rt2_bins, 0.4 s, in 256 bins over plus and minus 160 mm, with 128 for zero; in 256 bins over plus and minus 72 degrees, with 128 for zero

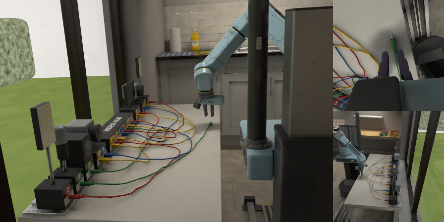R 475 340 58, 21 -4 -98, -19 -98 -1, 18. Base. Camera -973 291 469, 95 15 -26, 14 -99 -6

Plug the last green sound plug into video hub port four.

0 129 128 122 128 128 128 193 128 128 128
